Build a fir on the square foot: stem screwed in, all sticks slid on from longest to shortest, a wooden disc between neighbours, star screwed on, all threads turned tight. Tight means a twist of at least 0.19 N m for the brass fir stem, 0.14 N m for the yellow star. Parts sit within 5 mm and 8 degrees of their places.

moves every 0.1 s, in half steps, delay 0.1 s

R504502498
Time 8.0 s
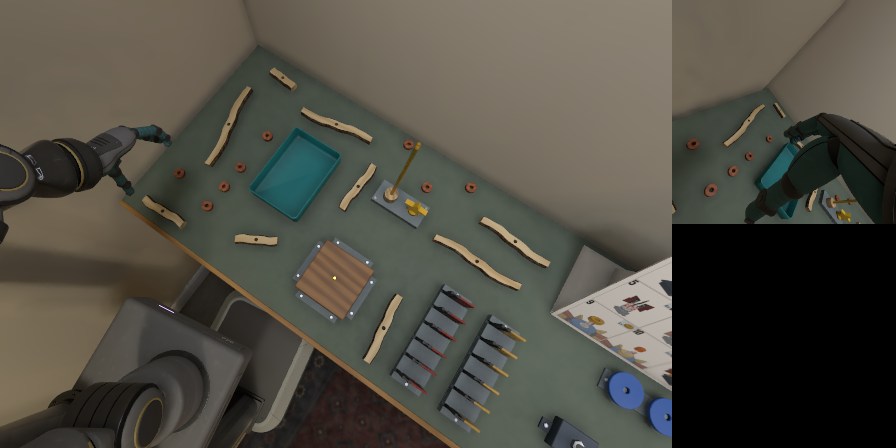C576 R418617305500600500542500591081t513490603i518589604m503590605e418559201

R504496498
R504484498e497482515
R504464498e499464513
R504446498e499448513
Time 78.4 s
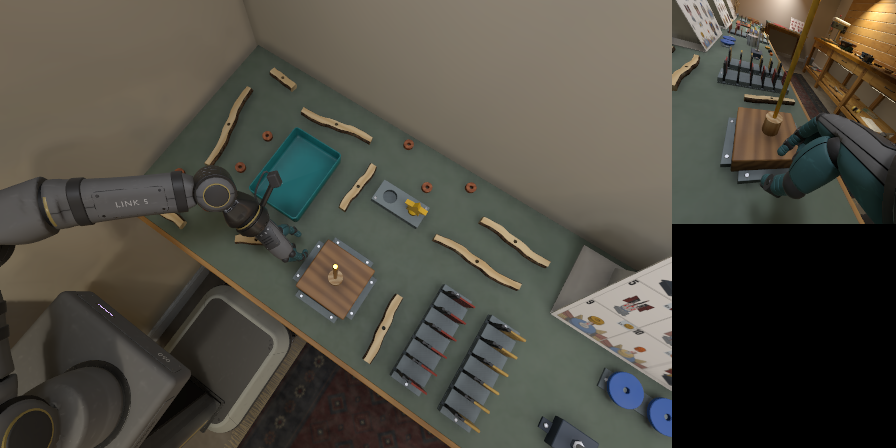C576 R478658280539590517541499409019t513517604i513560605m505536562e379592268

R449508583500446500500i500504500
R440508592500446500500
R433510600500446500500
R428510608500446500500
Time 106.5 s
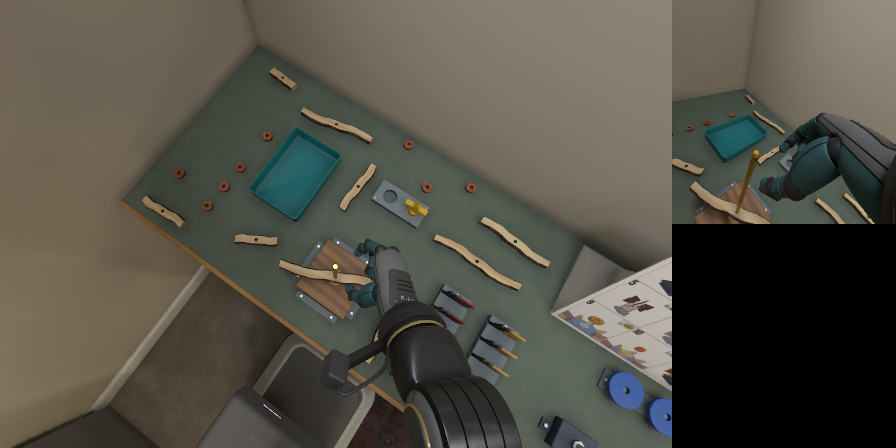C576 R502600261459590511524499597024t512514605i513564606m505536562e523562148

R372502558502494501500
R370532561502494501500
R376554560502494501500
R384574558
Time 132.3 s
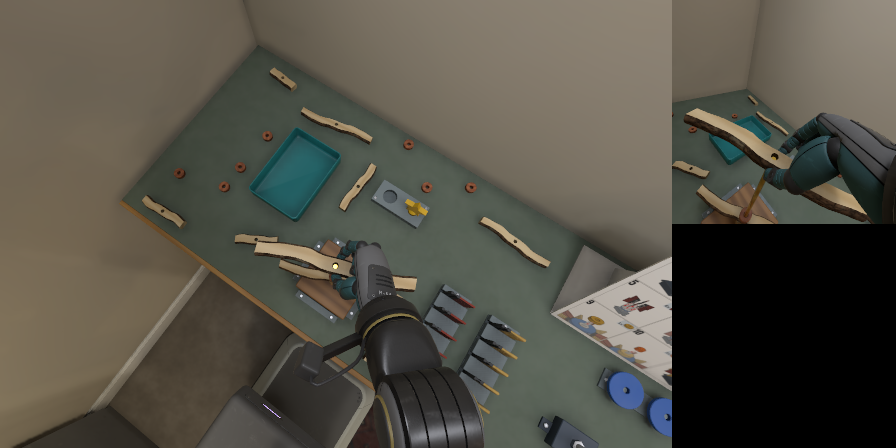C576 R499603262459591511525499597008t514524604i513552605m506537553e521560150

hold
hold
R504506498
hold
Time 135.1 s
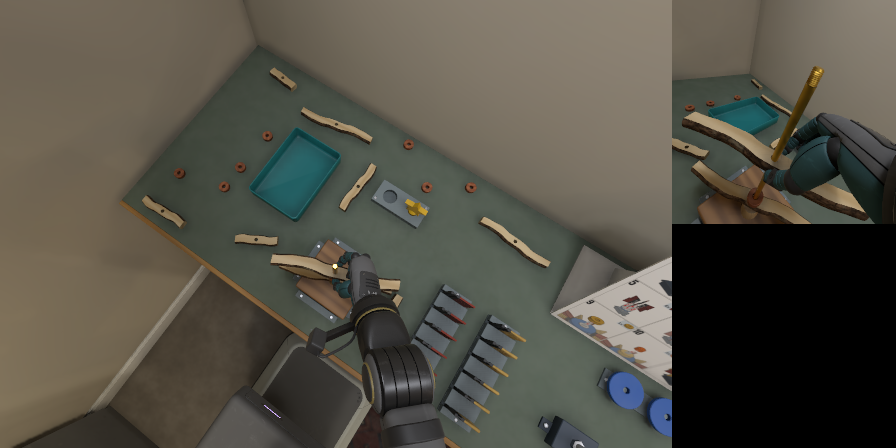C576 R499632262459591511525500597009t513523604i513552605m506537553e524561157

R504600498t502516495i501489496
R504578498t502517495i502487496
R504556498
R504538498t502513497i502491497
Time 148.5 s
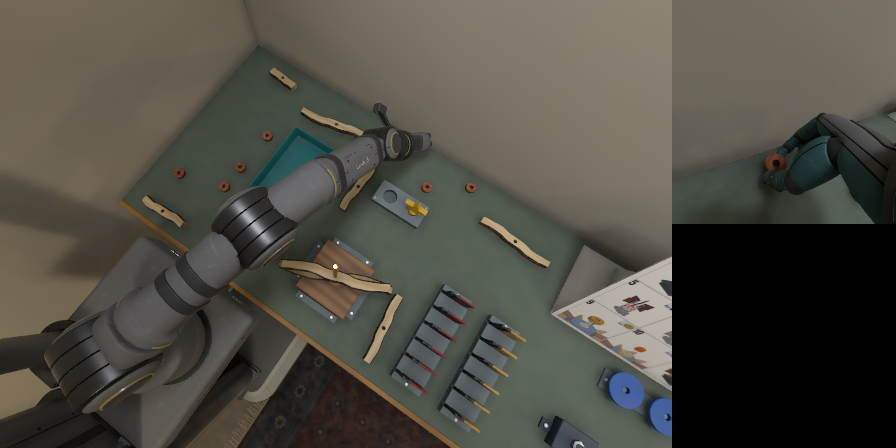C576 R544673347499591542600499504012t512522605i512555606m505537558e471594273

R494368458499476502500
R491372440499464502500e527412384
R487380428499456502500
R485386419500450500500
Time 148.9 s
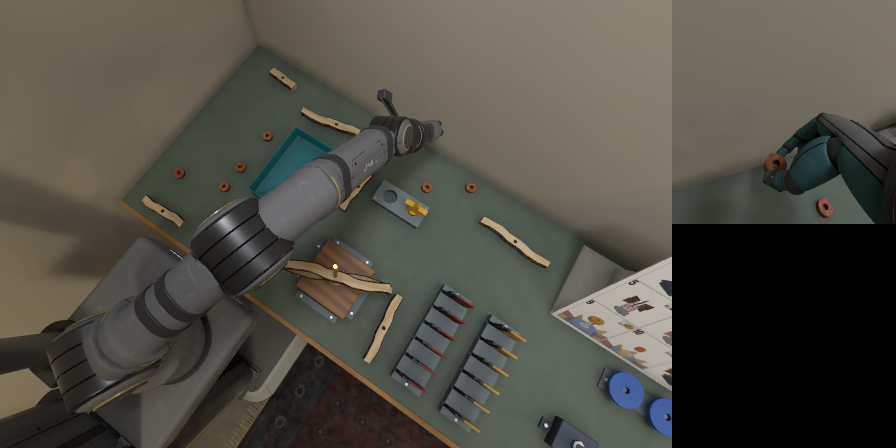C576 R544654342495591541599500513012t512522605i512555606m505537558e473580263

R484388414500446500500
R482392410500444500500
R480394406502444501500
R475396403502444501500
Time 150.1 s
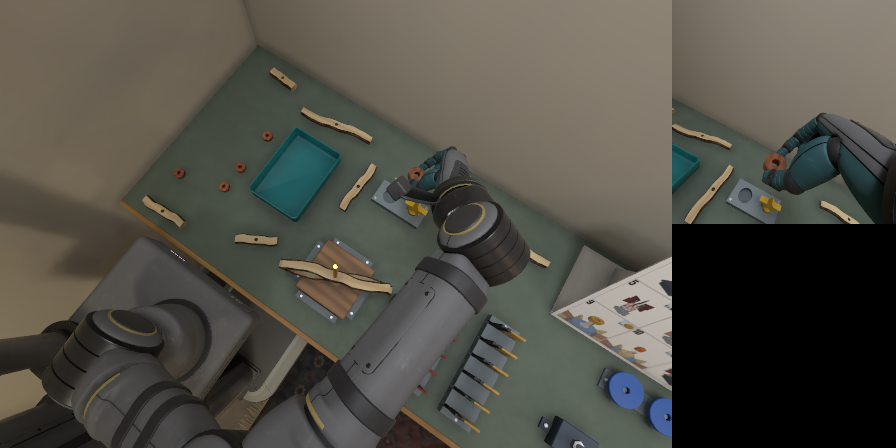C576 R529609297466591524557500582012t514522605i512555606m505537558e474574210

R452420386499446502500e487506465
R454426394499450502500
R460434407501456503500
R468450427501466503500
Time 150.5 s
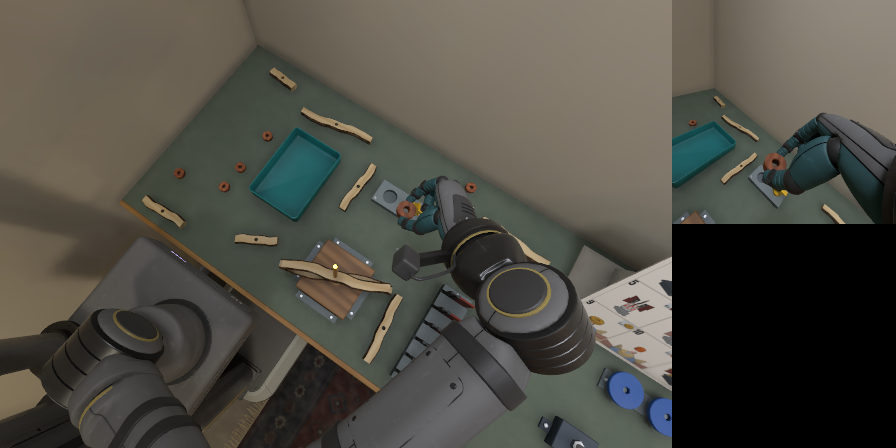C576 R521597279461591513532500595012t514522605i512555606m505537558e471575204

R477464447501476503500
R487480468499484502500t499505499
hold
hold
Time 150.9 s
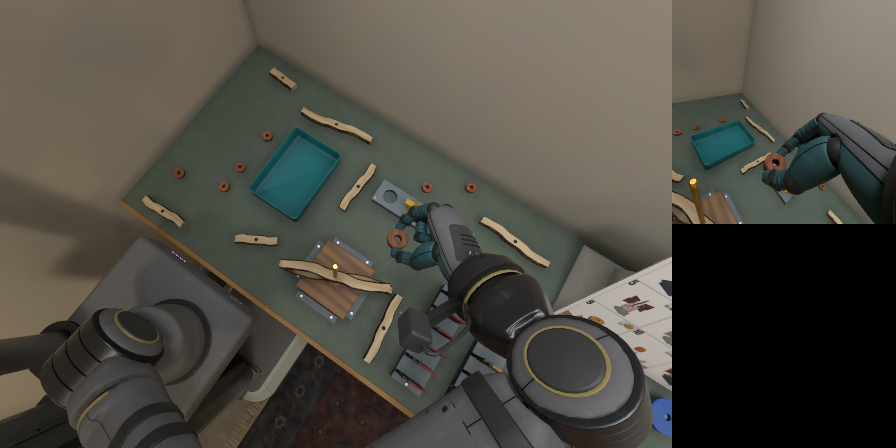C576 R517591269459591507517500598012t514522605i512555606m505537558e470574202

hold
hold
B500501500
B500506500
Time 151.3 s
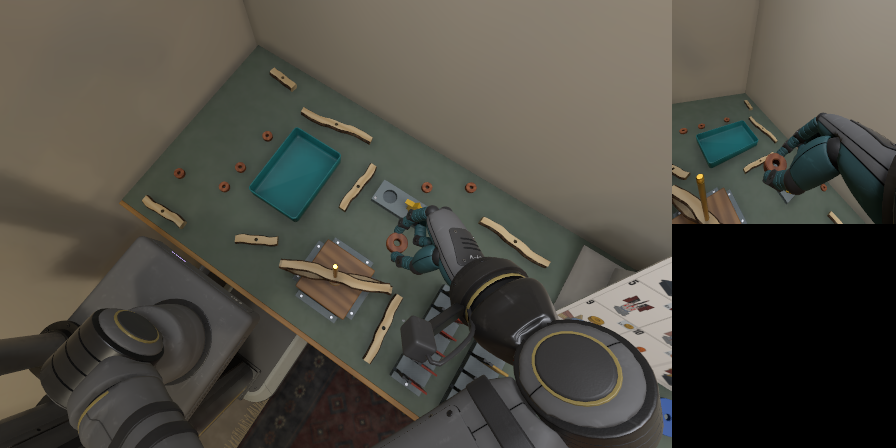C576 R517590268459591506515500599011t513522605i512555606m505537558e471574203

B501513500
B501516500
hold
hold
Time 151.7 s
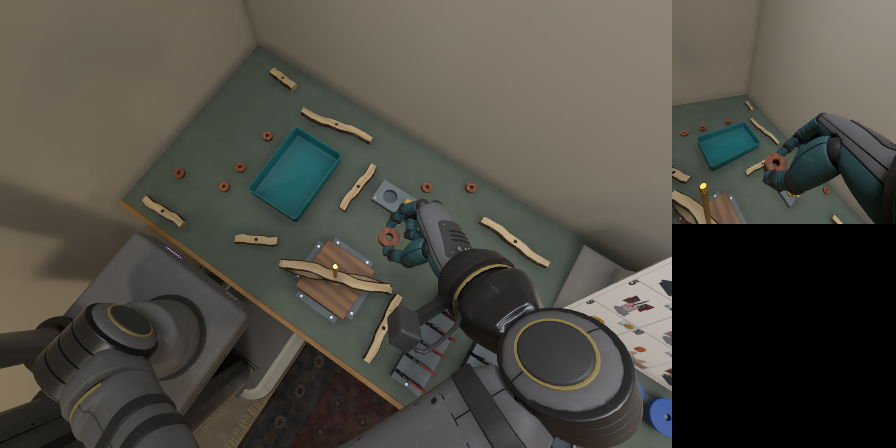C576 R514590271459591506515500599011t513522605i512555606m505537558e467574205

hold
hold
hold
hold
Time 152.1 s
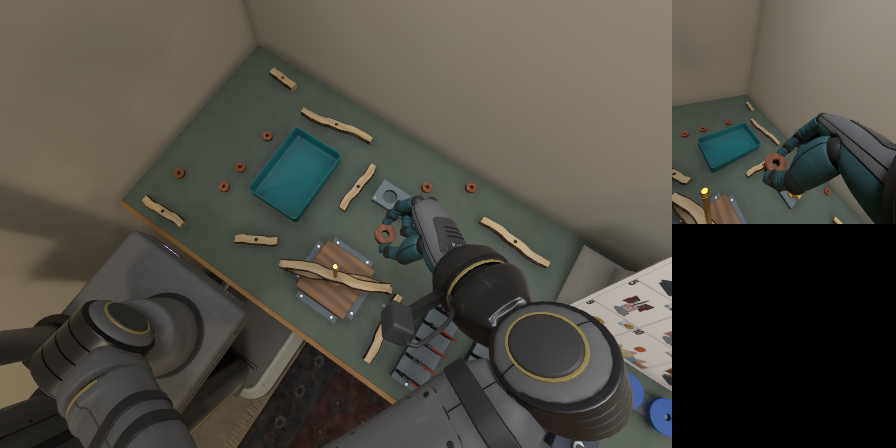C576 R513590271459591506515500599011t513522605i512555606m505537558e467574206

hold
R488508490500498500500
R475516477500494500500
R461526461500490500500
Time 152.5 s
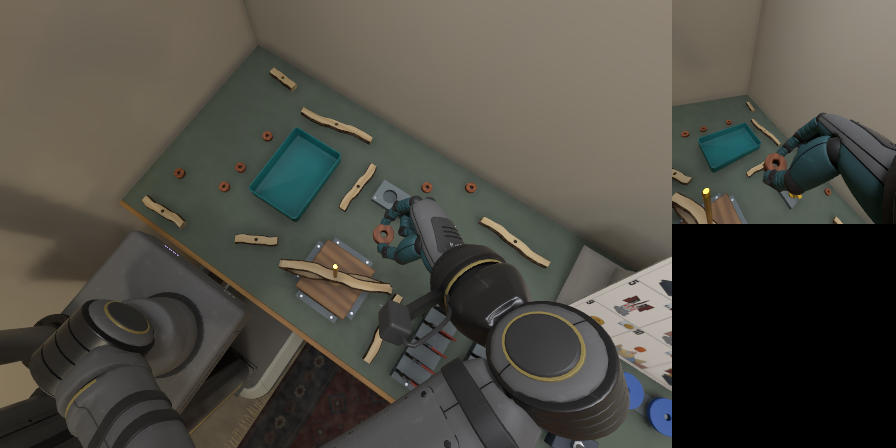C576 R512591270459591506515500599011t513522605i512555606m505537558e467574205

R455532452500488500500
R457530456500488500500
R465522466
R478514479
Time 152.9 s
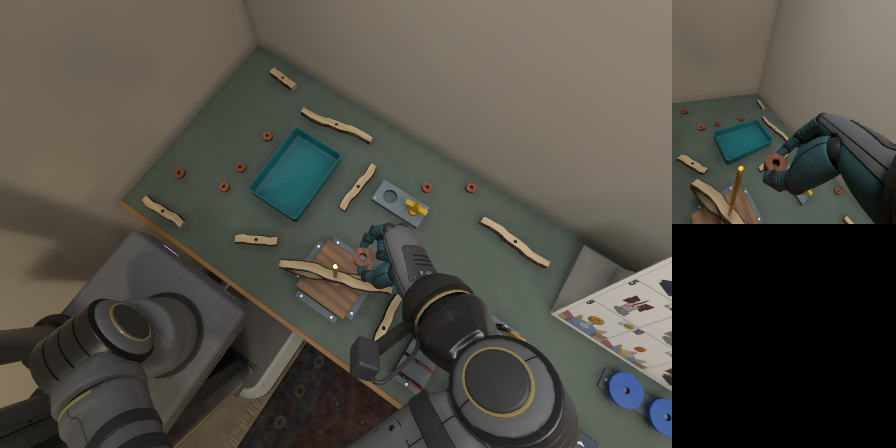C576 R506595264459591504509500600011t513522605i512555606m505537558e462576198

hold
R497502498499498502500
hold
hold
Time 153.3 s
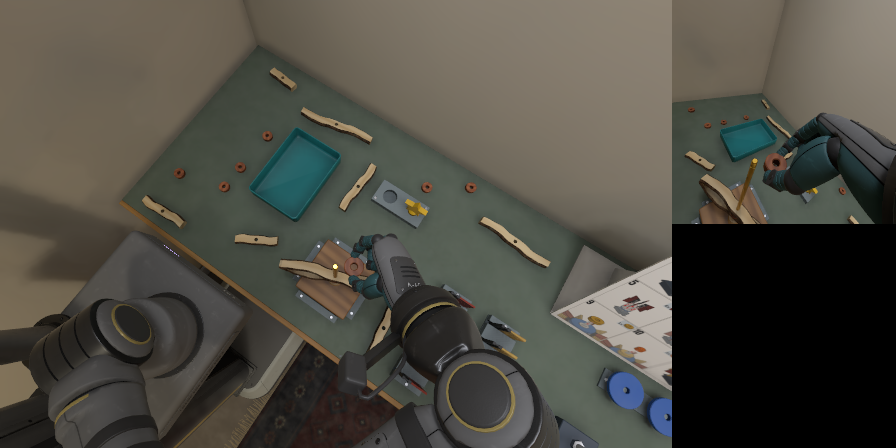C576 R504597261459591503508500600011t513522605i512555606m505537558e460576195

hold
hold
R489500502
R479500503
R469502504
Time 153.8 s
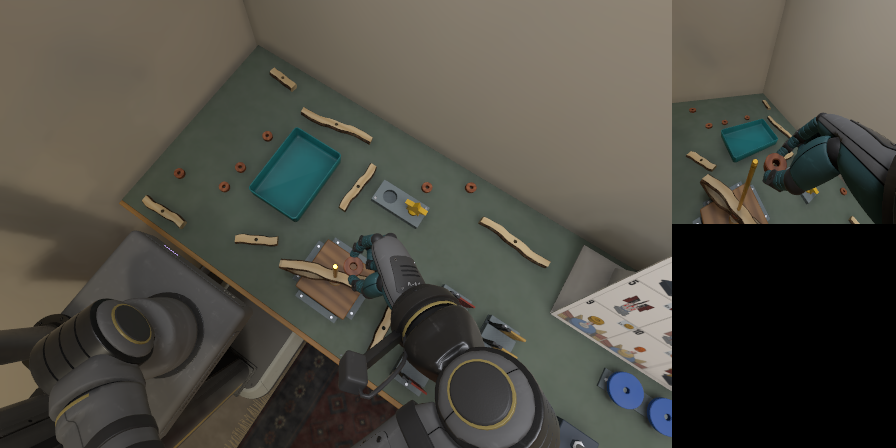C576 R503597262458591503507500600011t513522605i512555606m505537558e460576195

R466504504
R475506503
R482508503t502505499
R492510502
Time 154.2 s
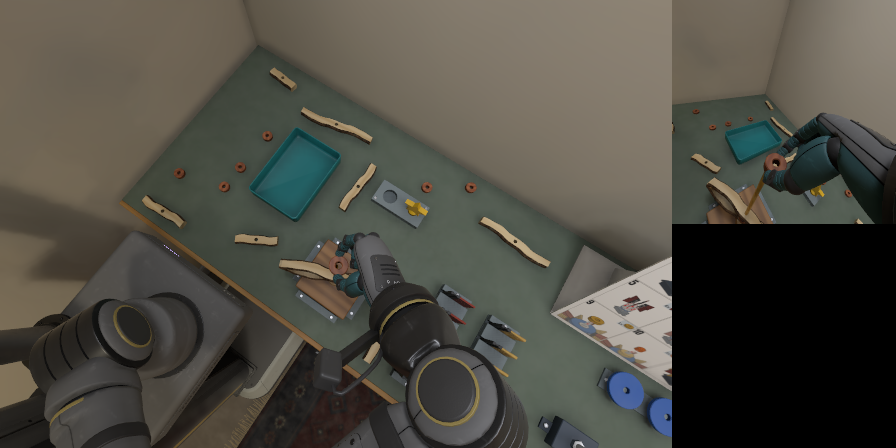C576 R498597262458591503507500600011t513522605i512555606m505537558e456576192

R496512502
R499512502
R499512502
hold
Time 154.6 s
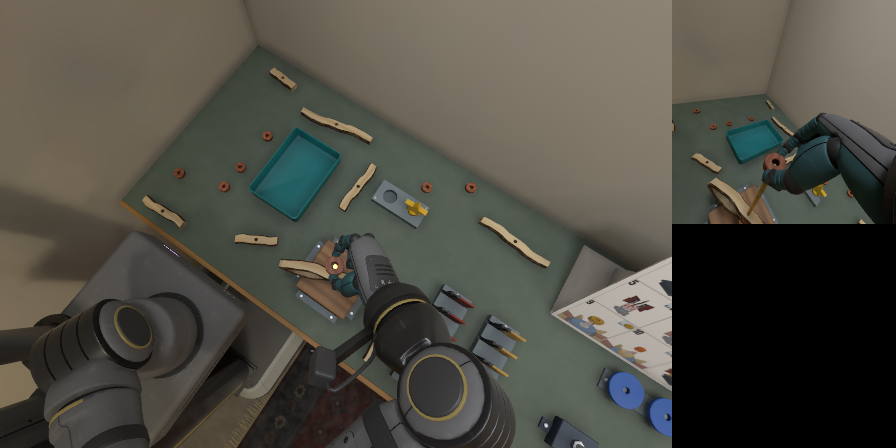C576 R498599262458591503507500600012t514522605i512555606m505537558e456576191

Rt499505499
R502502501
hold
hold
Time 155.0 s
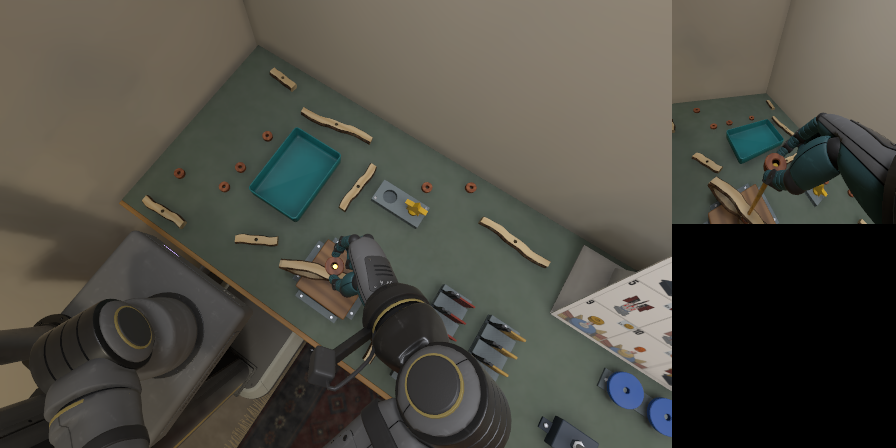C576 R498600262458591503507500600011t513522605i512555606m505537558e456576191

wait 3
R501500503
hold
hold
R501506503
R501512503
R501516503
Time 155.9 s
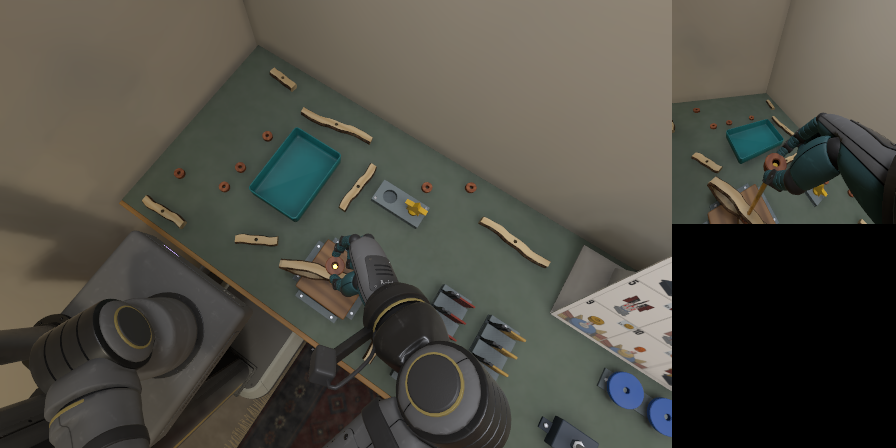C576 R498600262458591503507500600011t513522605i512555606m505537558e456576191

R501518503
Re503512495
hold
hold
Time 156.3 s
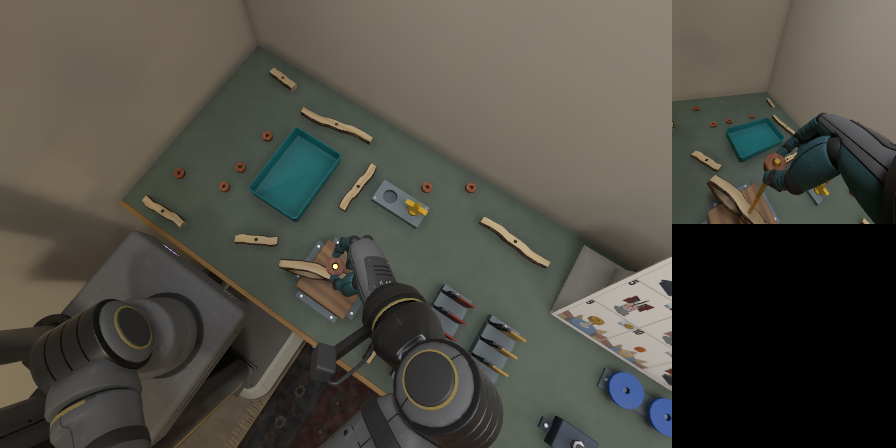C576 R498603262458591503507500600012t513522605i512555606m505537558e456577190

hold
hold
R502518501
R502538501
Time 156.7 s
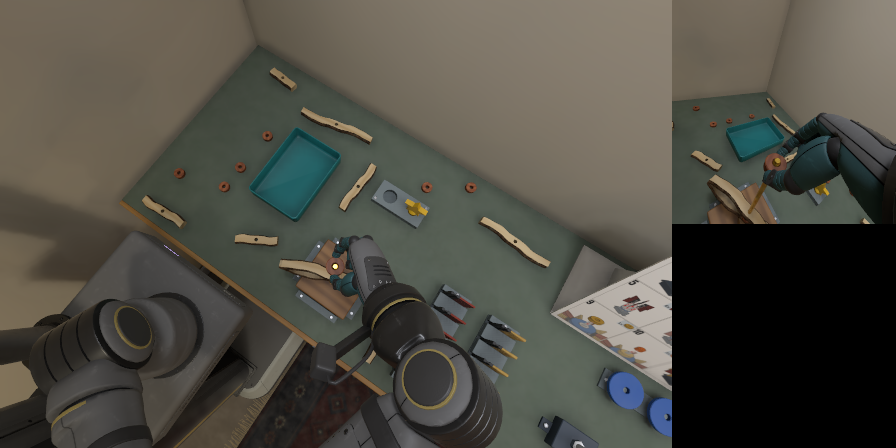C576 R498603262458591503507500600012t513522605i512555606m505537558e456578190

R502566501
R501588503
R501606503
R502618501
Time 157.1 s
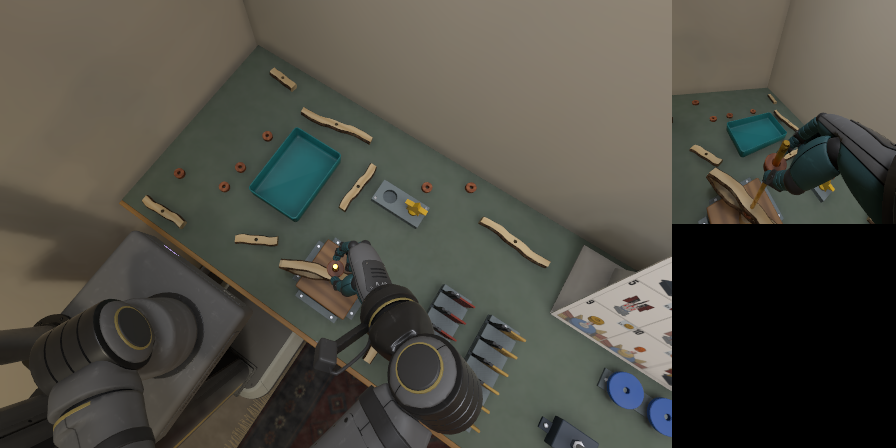C576 R498613262458591503507500600012t513522605i512555606m505537558e456581189

R502626501
R500628500e507548485
R499620502e509548489
R499610502t501506499i501494498m500500499e510546492
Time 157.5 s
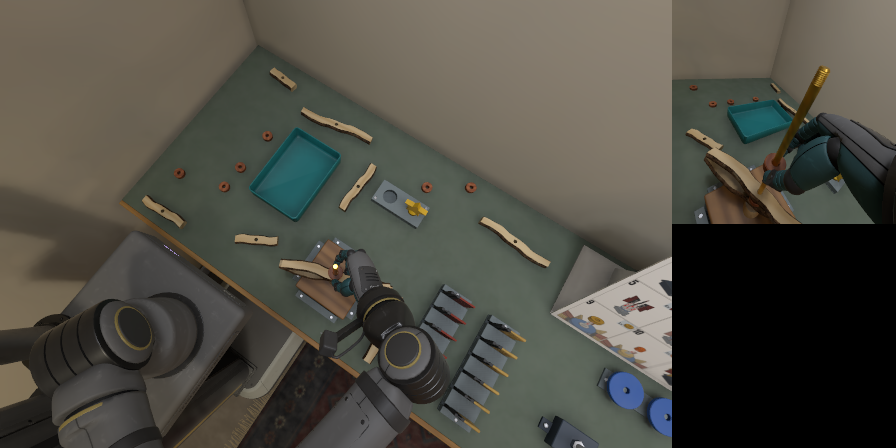C576 R498632262458591503507500600012t513522605i512555606m505537558e457587186

R499590502t501507499i501493498e507540493
R500572500t501508498i501492498m500500498
R502550501t501509498m500500498
R502532501t501506499i501495499
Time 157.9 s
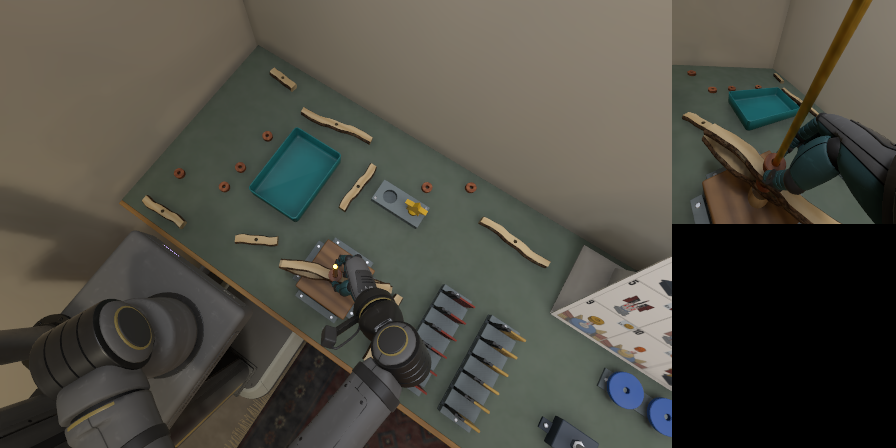C576 R498646262458591503507500600011t513522605i513555605m505537556e458594185

Rt500501500i500498500m500500501
R501508503t500499500i500500499
Rt500498500i500501500
Rt500498500i500502500
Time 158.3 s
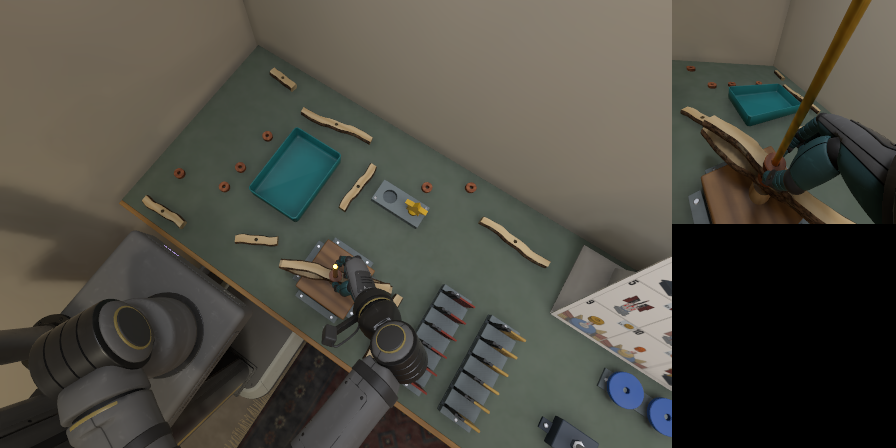C576 R498649262458591503507500600013t513521605i512556605m505537556e459595185

Rt500497500i500503500
Rt500495500i500505500m500500501
Rt500494500i500507500m500499503
Ri500506500m500499503
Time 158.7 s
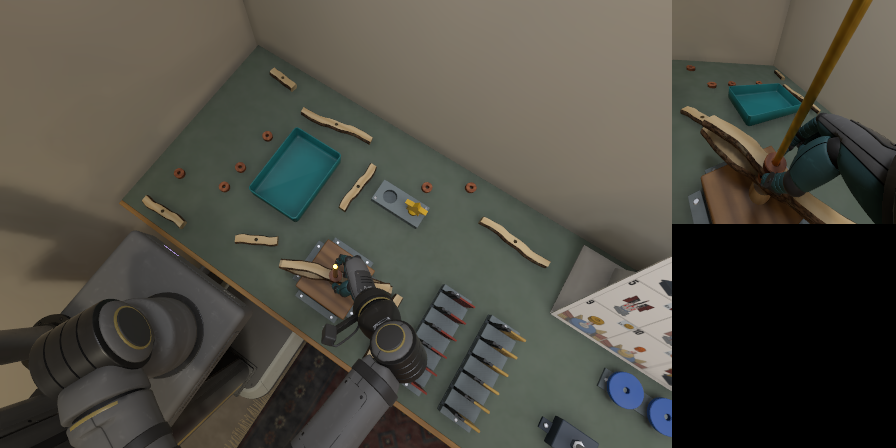C576 R498649262458591503507500600019t513517605i513560605m505537557e459596185

Rm500500504
hold
hold
Rm500500501
Rm500500501
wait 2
R512484500
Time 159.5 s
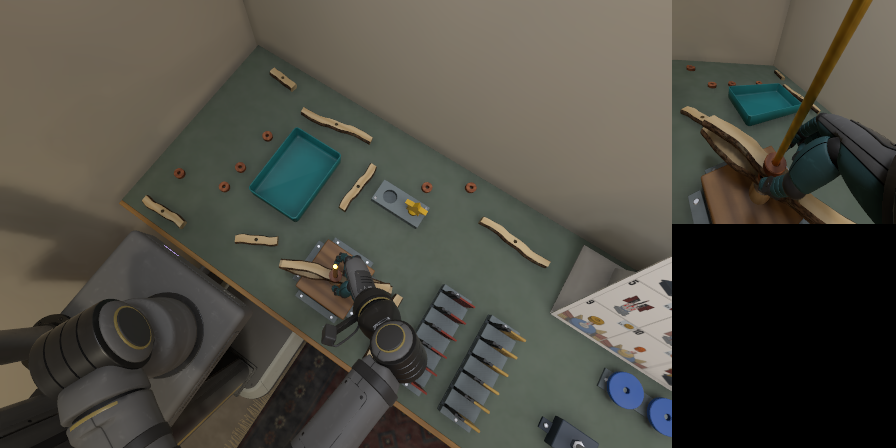C576 R498649262458591503507500600024t513514605i513564605m505537562e459595185

R526466500
R551444502
R566426509500502500500
R556404527
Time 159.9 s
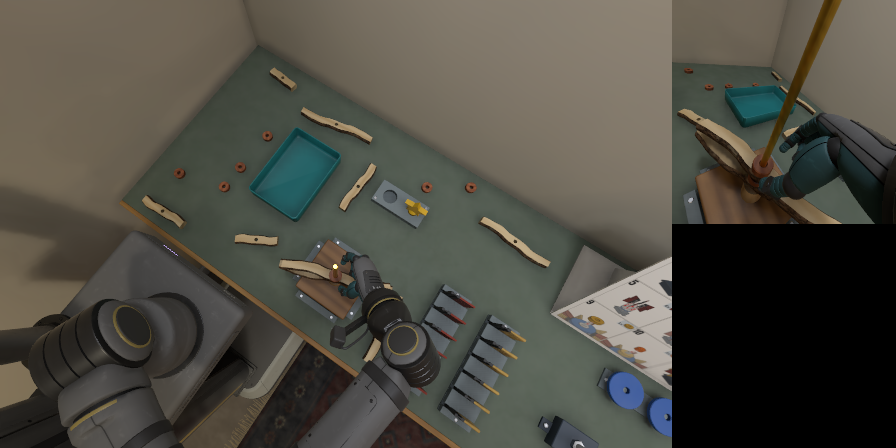C576 R502644262458591503507500600024t513514605i513565605m505537562e460594187

R537386543500504500500
R515372557500504500500e519454541
R505366565500506500500
R501368572500508500500
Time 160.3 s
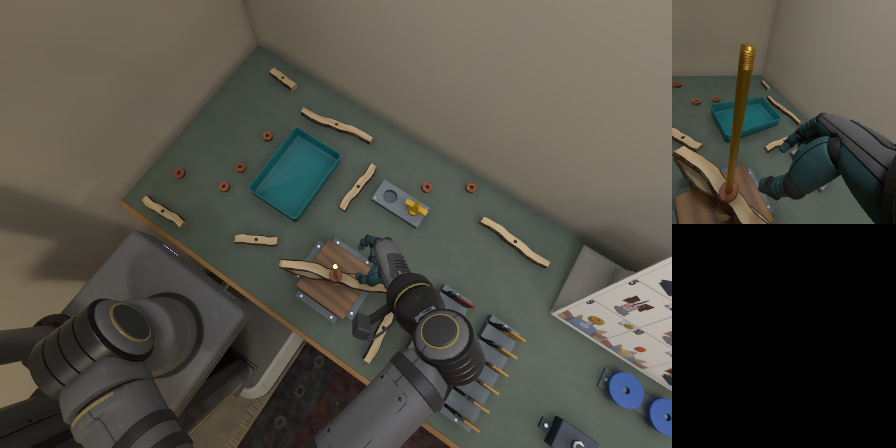C576 R508627268458591503509501600024t513514605i513565605m505537562e465588193

R499374583500514500500
R497390598500522500500
R495410611501530498500
R492438623503538499500
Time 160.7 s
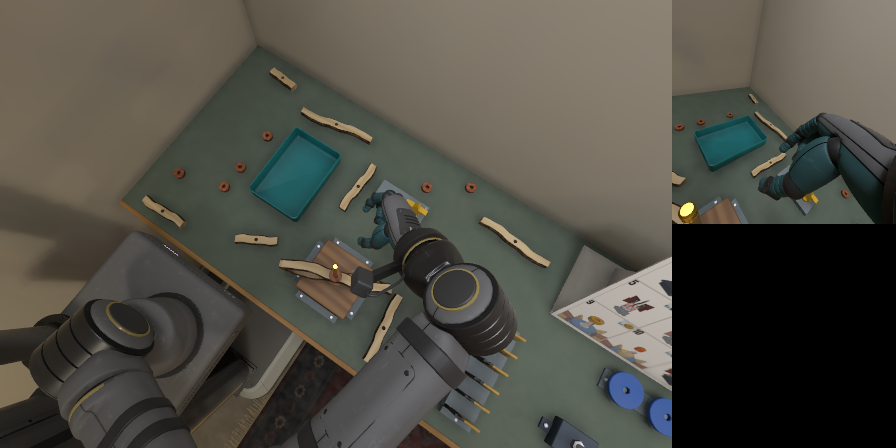C576 R508608281459591506517501599024t513514605i513565605m505537562e467580201

R493464629503546499500
R491490628502550501500e494456546
R493510626500552500500e491456547
R493528626501552498500
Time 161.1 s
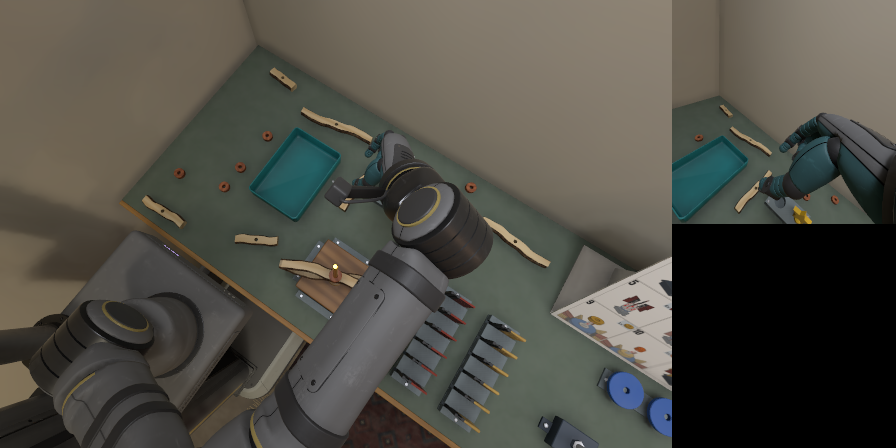C576 R508602300461591516539501592025t513514605i513565605m505537562e466571209

R491544628501552498500
R490562627503548499500
R490578622503542499500
R490594612503534499500
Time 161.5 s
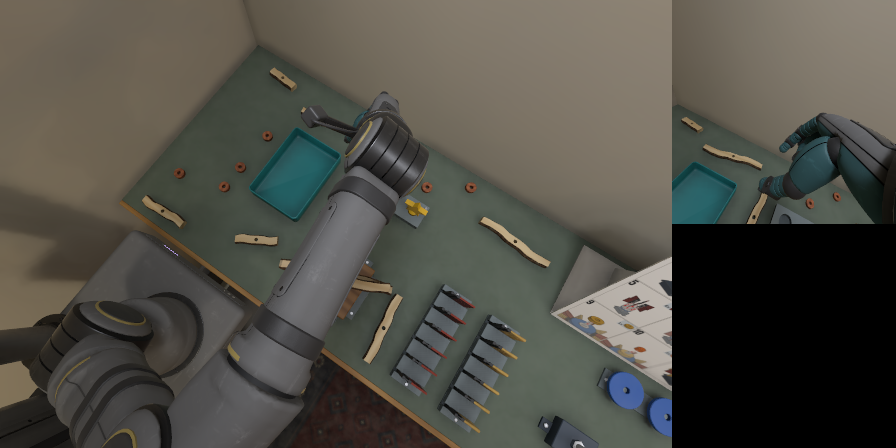C576 R506609320466591525562501578025t513514605i513565605m505537562e466565219

R490606601502526497500
R490618589501518498500
R491626580
R492632571501506498500
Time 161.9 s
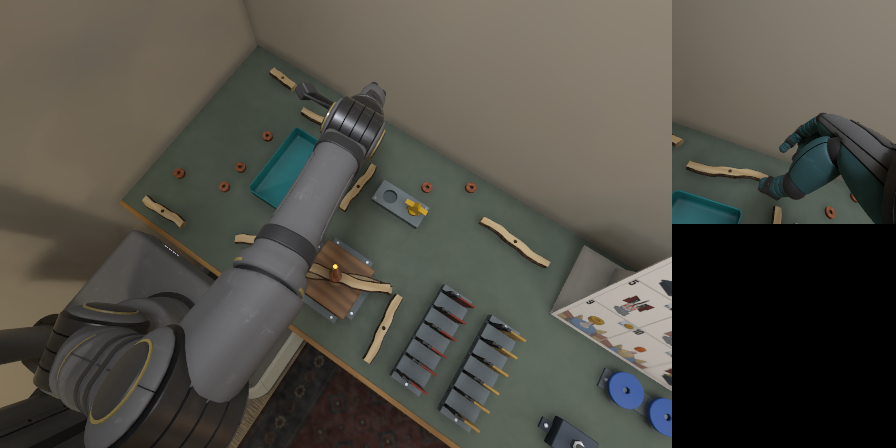C576 R505625336470591530572501569025t513514605i513565605m505537562e467563233

R491636566
R490640563
R490638560
R490630556
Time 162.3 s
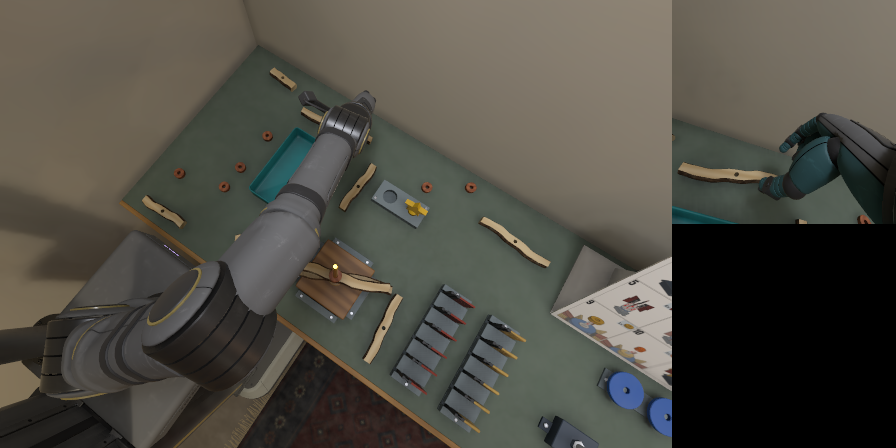C576 R504645347471590531573500568025t513514605i513565605m505537562e470569246

R492616550
R493590536
R495566526
R497538515
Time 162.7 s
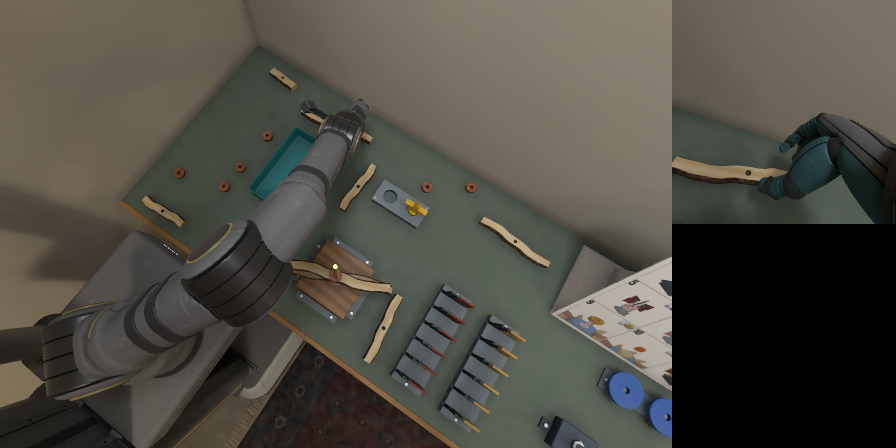C576 R502662355471590531573500568025t513514605i513565605m505537562e472578258

R500520507
hold
hold
hold
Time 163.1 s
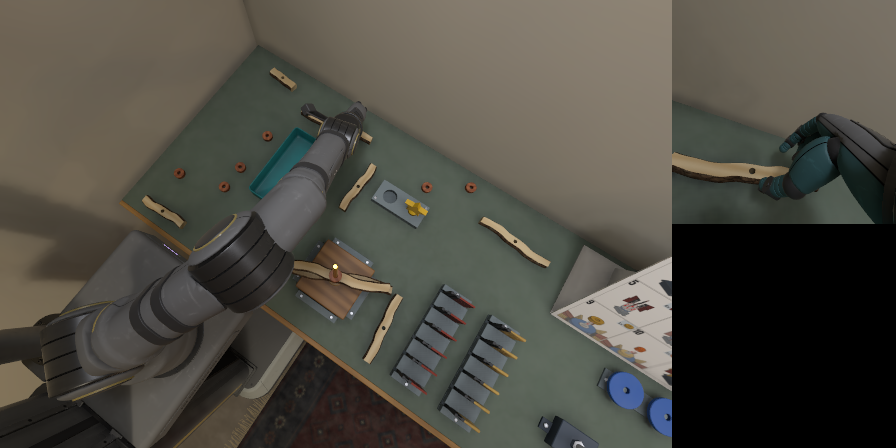C576 R502665356471591531573500568025t513514605i513565605m505537562e472581261

hold
hold
hold
R499498497
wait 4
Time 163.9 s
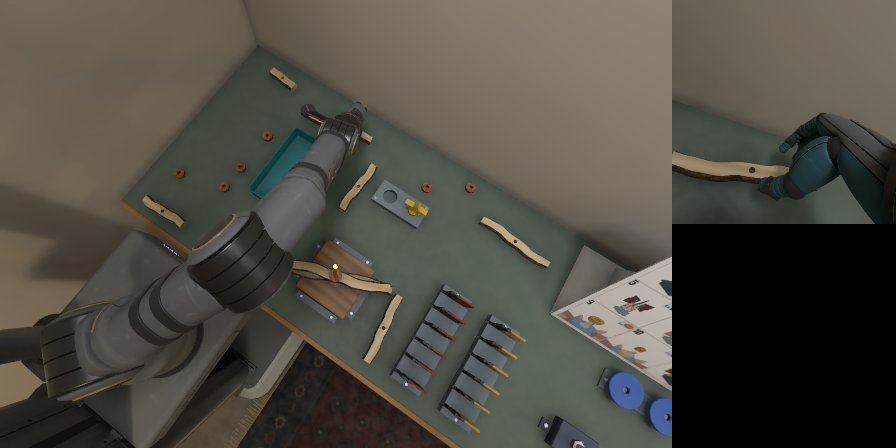C576 R502665356471591531573500568025t513514605i513565605m505537562e472581261

R494516506500502500500
R487536513500504500500
R483552520500506500500
R483558520
R486552515
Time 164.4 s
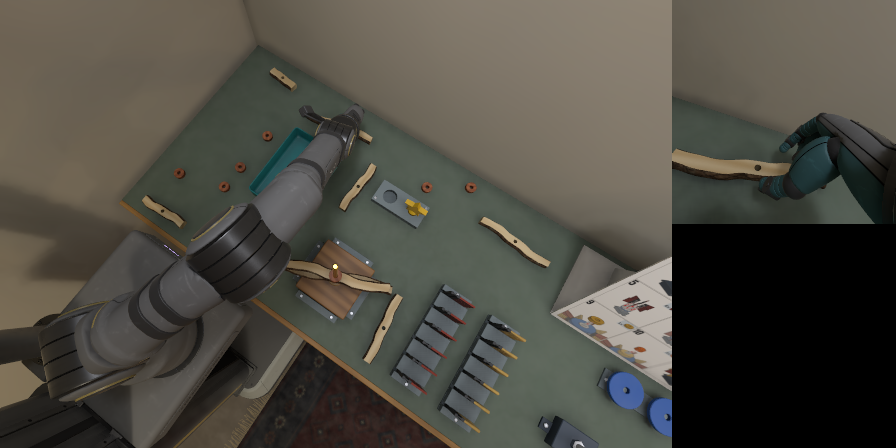C576 R501669357472591531574500567025t513514605i513565605m505537562e471582265

R489544510500504500500
R495528504
R499516502
hold
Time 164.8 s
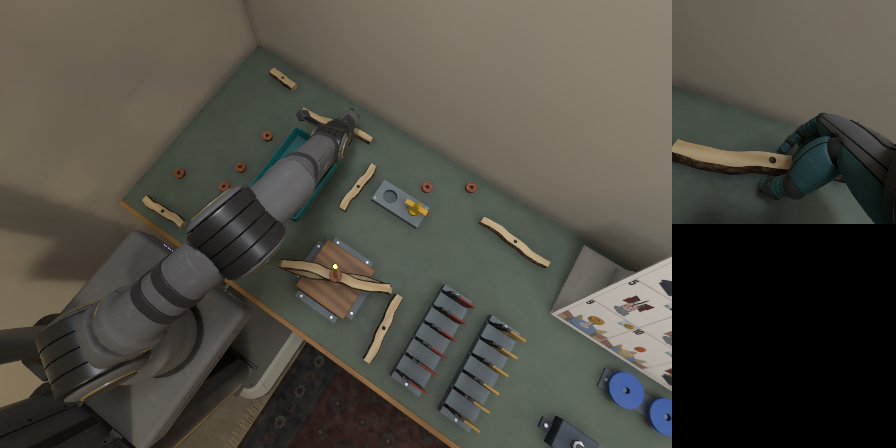C576 R499677359472591532576500565025t513514605i513565605m505537562e469585270

Rt500504499i500497500
Rt499506499i500495500
Ri500495500
Rt499504500i500495500
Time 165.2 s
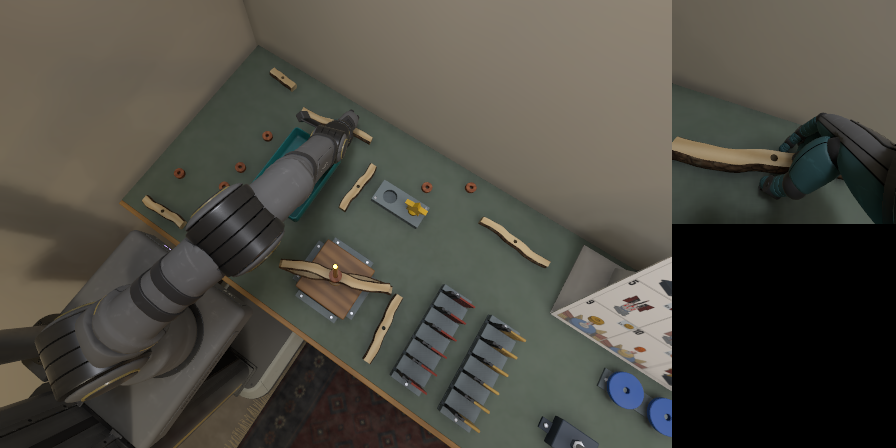C576 R499678359472591532576500565021t513516604i513562605m505537562e469585271

Rt500504500i500495500
Ri500495500
Rt500504500i500494500
Rt500501500i500498500
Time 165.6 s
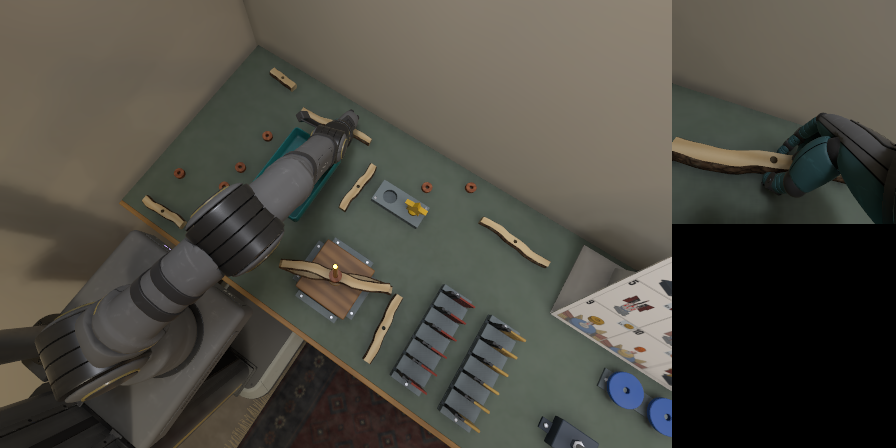C576 R499677359472591532576500565015t513520604i513557606m505537562e469585271

Rt500505499i501494498m500500499
Rt501511497i502488496m500500497
Rt501516495i502484494
Ri502486496m500500497
Rt501512497i501490497m500500497
